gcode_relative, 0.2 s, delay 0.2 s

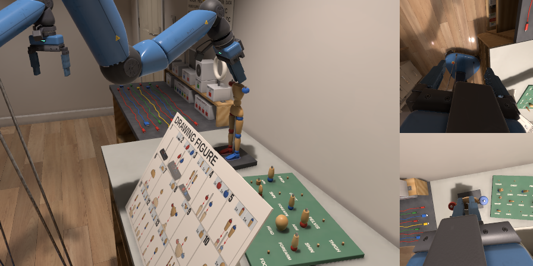R 437 -629 1082, 21 -45 -87, -91 -42 0, 14. L 512 14 1061, 0 0 -100, 0 -100 0, 94. Base. Camera -553 -503 1325, 91 0 -41, 1 -100 3

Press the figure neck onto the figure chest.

T1 G91 G1 X-7.8 Y-4.4 Z13.6
